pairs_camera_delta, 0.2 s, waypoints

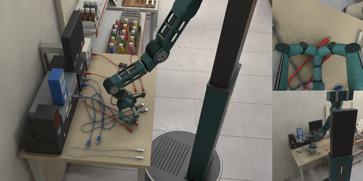R -14 158 1580, 30 90 30, -41 41 -81, 2, tips 0 -10 136, 8 5 133, -7 4 136. Base. Camera 1220, 1 -72 -69

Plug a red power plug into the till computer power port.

position x=+0 y=-9 z=-9 rotation rx=-0.1 ry=+0.1 rz=-0.1 grip=-2 thumb thumb_x=+0 thumb_y=+7 thumb_z=-5 index index_x=-3 index_y=-2 index_z=-3 middle middle_x=+9 middle_y=-5 middle_z=-8 | base forward=+0 left=+0 turn_left=+0.0
